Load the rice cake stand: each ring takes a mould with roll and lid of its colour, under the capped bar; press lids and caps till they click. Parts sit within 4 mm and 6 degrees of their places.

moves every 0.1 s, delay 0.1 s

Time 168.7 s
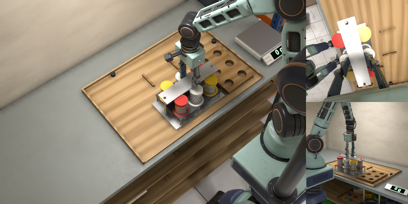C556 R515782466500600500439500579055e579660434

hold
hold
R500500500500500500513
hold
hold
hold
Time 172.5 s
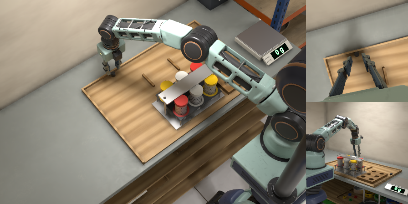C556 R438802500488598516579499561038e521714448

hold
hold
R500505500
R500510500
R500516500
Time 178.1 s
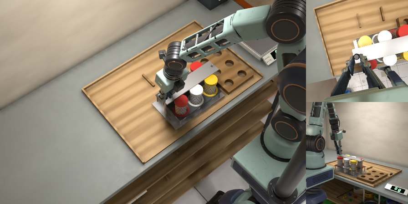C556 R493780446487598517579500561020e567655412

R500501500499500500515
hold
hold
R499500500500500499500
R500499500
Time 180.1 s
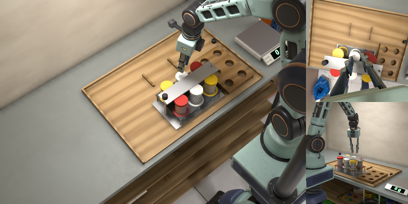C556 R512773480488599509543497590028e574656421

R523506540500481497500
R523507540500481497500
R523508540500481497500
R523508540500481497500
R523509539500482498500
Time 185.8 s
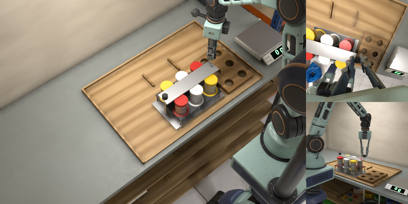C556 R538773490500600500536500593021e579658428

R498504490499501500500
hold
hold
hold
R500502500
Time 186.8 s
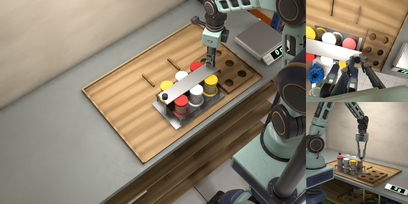C556 R537779486500600499538501592021e578657427

R500508500
R500511500
hold
hold
R500506500
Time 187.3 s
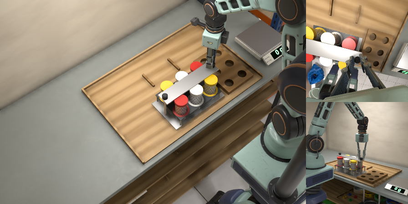C556 R537780486500600500538500592021e578658428

R500502500
R500501500
hold
hold
R500501500500500500515
hold
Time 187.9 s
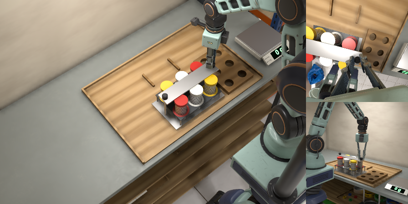C556 R537780486500600500538500592021e578658427

hold
hold
hold
hold
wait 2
R500491500
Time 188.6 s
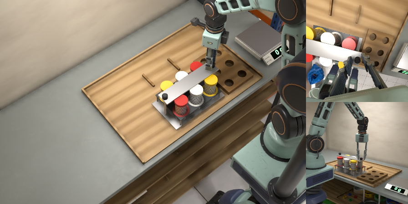C556 R537780486500600500538500592036e578658427

R501481499
R504468494
R509460487500500500534
R513456482
R515461480
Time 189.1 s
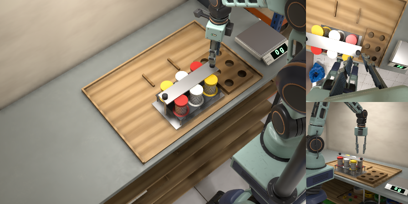C556 R540764482500600500538500593041e581654418

R512475484
R508488489
R504496495
hold
R500501500
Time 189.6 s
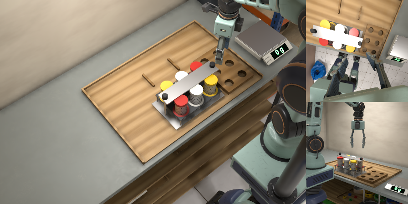C556 R545754476500600500538500593070e585652404

hold
hold
hold
hold
hold
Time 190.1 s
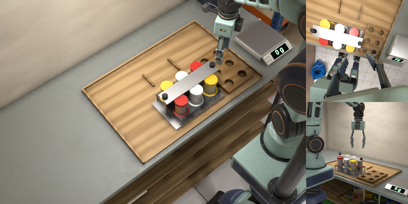C556 R545755476500600500538500593070e585652405

hold
hold
hold
hold
hold
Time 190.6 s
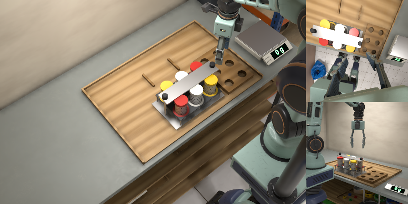C556 R545755476500600500538500593070e585652405

done
